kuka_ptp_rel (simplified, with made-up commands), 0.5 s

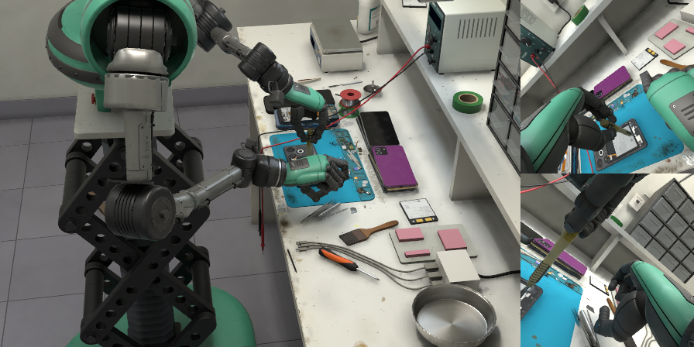R joints -7 32 -49 108 112 50 -86, 398 -94 815, 62 1 -79, 79 2 62, 16, tips 17 25 106, 17 68 107, 6 44 74, -10 41 66, -21 39 60. L joints 30 24 -70 121 -4 -99 72, 354 6 892, 3 6 -100, -100 -7 -3, 5, tips 15 -38 124, 24 -57 125, 6 -58 125, -10 -43 56, -22 -42 51. Torso joints 340. Base. Camera 75 -1509 1888, 9 81 -58, 99 -12 -1

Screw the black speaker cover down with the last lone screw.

L: PTP_REL {A1 -1.28, A2 -4.14, A3 0.64, A4 -2.80, A5 -3.80, A6 -6.18, A7 5.56}
L: GRIP(0.0)
L: SET_thumb({thumb_x 0.0, thumb_y 1.0, thumb_z 0.0})
L: SET_index({index_x -0.4, index_y -1.2, index_z 0.2})
L: SET_middle({middle_x 0.1, middle_y -1.0, middle_z 0.3})
